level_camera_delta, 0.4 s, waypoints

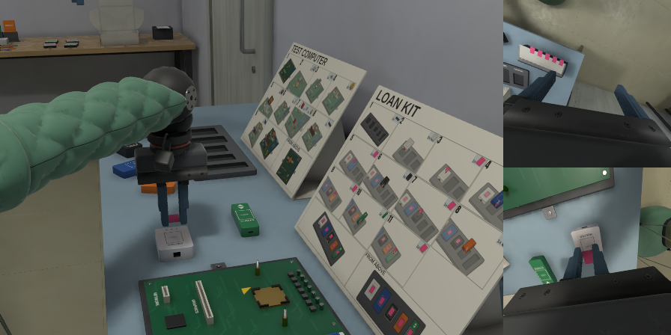R -130 399 797, 0 100 0, -97 0 -26, 19. L -529 108 1683, 0 100 0, -41 0 91, 110. Camera 466, 0 36 93, 100 0 0

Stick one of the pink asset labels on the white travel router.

R501527493500500499495 L500500499500500500500
